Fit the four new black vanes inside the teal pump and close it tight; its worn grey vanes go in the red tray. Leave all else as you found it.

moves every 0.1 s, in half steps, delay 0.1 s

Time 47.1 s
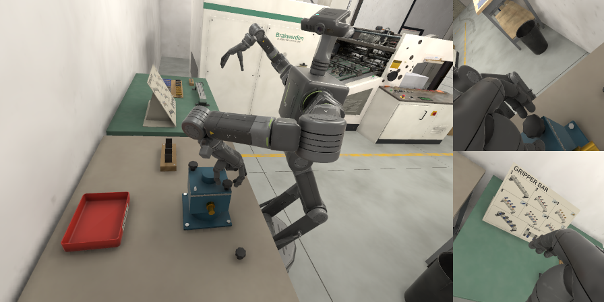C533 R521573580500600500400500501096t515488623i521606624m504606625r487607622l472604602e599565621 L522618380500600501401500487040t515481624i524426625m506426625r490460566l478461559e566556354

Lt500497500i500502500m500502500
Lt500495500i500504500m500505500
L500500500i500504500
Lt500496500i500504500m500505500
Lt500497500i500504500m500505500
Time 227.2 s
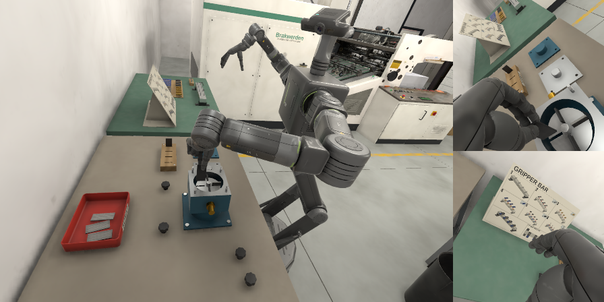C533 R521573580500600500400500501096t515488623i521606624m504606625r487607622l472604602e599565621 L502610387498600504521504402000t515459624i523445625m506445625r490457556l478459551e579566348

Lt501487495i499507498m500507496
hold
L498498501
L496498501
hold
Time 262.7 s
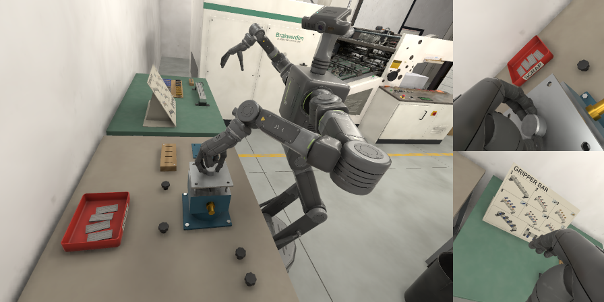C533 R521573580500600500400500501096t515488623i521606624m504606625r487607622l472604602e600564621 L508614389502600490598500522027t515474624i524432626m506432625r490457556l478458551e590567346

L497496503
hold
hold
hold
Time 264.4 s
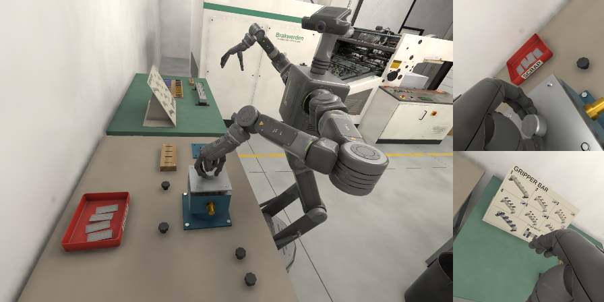C533 R521573580500600500400500501096t515488623i521606624m504606625r487607622l472604602e600564621 L508618389501599489597502523027t515474624i524432626m507432625r490457556l478458551e589568346

L500518500
L500514500
L500508500
L498504501t502487497i499508498m500506499
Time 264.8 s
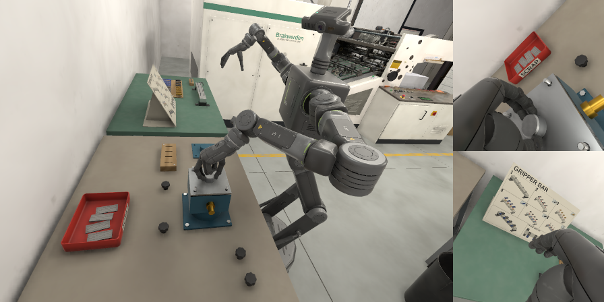C533 R521573580500600500400500501096t515488623i521606624m504606625r487607622l472604602e600564621 L508622389501599489597502523027t515474624i524432626m507432625r490457556l478458551e589569346

Lt501495499i500503499m500502499
L501500502t500501500i500499500m500499500
Lt500501500i500499500m500499500
Lt500502500i499498500m500498500
Lt500502500i500498500m500498500
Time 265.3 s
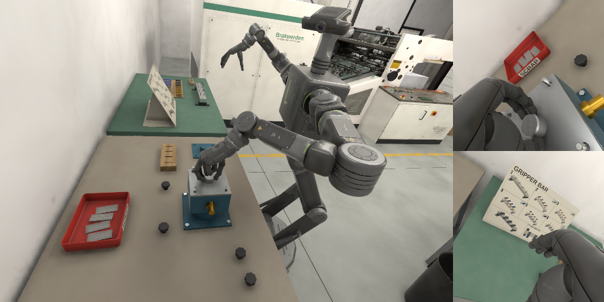C533 R521573580500600500400500501096t515488623i521606624m504606625r487607622l472604602e600564621 L507623389500599489597502523031t515476624i524430626m507430625r490457556l478458551e589569346

Lt500505500i500494500m500494500r500501501l500501501
Li500495500m500495500r500501502l500500503
Lm500497500r500502506l500501504
Lr500501504l501503504
Ll501502504
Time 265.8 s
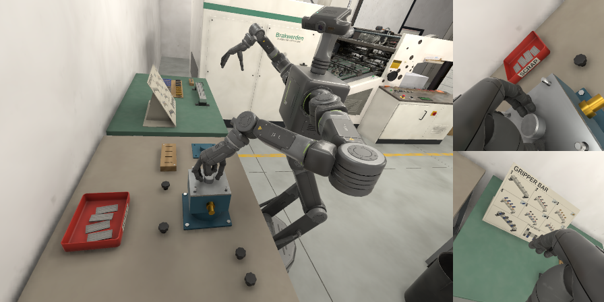C533 R521573580500600500400500501096t515488623i521606624m504606625r487607622l472604602e600564621 L508623390500599489597502523041t515481624i524425626m507425625r490459559l478459554e589569346

Lr500500502l501501504
hold
Lr500500502
Lr500500502
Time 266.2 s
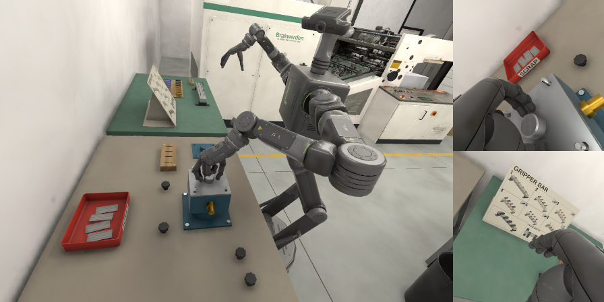C533 R521573580500600500400500501096t515488623i521606624m504606625r487607622l472604602e600564621 L508623389500599489597502523042t515481624i524425626m507425625r490459563l479461559e589569346

L497498499r500500502
L499488498r500500502
L500474500
L498458507r500501501
L497450516502500499500t500503500i500498500m500498500
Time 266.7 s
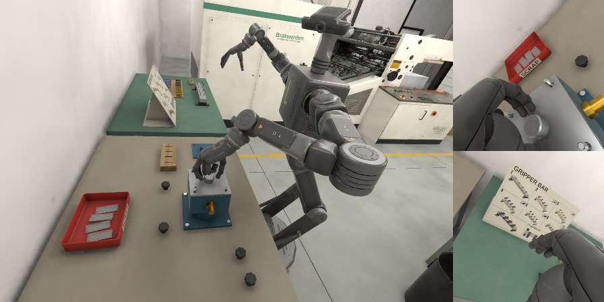C533 R521573580500600500400500501096t515488623i521606624m504606625r487607622l472604602e600564621 L508620389500599489597502523042t515481624i524425626m507425625r490459565l479461559e589569346

L494462540t500509500i500492500m500492500
L492480568504500501500t500509500i500491500m500491500e439508513
L486492597506500500500e412508521
L485496618508500500500e391516534
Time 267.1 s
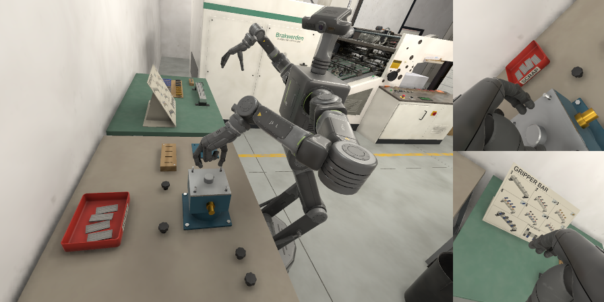C533 R522572580500600500400500501096t515488623i521606624m504606625r487607622l472604602e600564621 L507613398500600491597502523056t514488624i524418626m507418625r490460566l479461559e582569347

L486500628508500500500e380526550
L486500628508500500500e380526565
L486502628506502500500e382520579
L486504630506502500500e387516594
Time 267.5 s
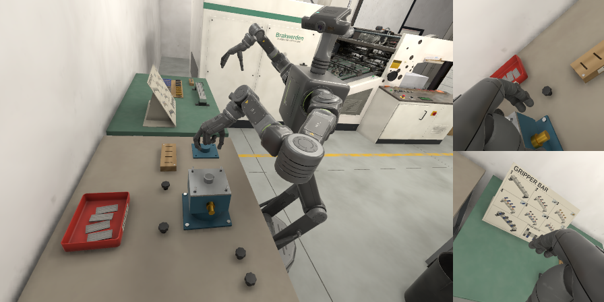C533 R521573580500600500400500501096t515488623i521606624m504606625r487607622l472604602e600564621 L504613425500600497597500523060t514490624i524415626m507415625r490460566l479461559e557574358

L486518628504500501500e398522603
L486534628e410530614
L488558628e426538618
L488576628
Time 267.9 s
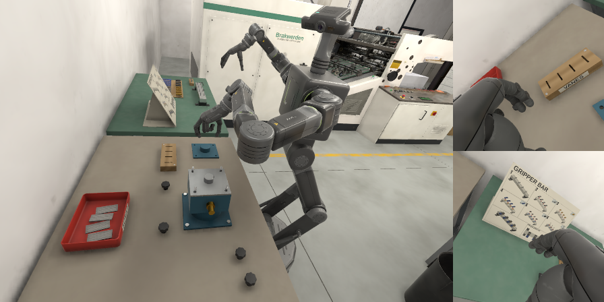C533 R521573580500600500400500501096t515488623i521606624m504606625r487607622l472604602e600564621 L500617453500600499597500523060t514490624i524415626m507415625r490460566l479461559e534579381

L488586623
L489590612503502501500
L493584586
L497574556e499534557
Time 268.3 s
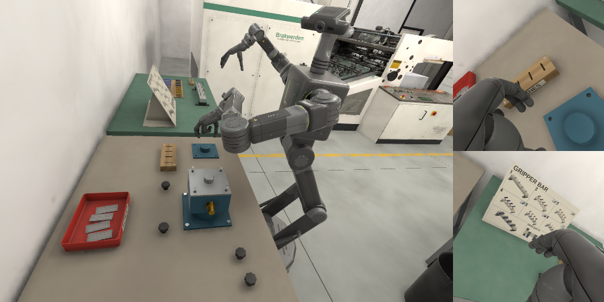C533 R521573580500600500400500501096t515488623i521606624m504606625r487607622l472604602e599564621 L498635480500600499597500522060t514491624i524415626m507415625r490460566l479461559e525590406

L498554528
L498530507
L499514498
hold
